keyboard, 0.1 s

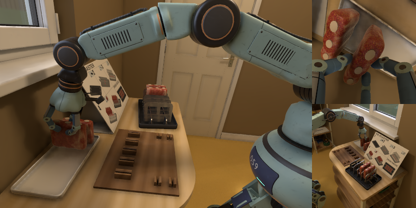R -263 317 468, -24 97 9, -7 8 -99, 33, tips 0 -32 146, 16 13 144, -16 14 143. Base. Camera 435, 4 40 92, 99 -10 0

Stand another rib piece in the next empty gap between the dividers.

> d11 r18 w2 x15
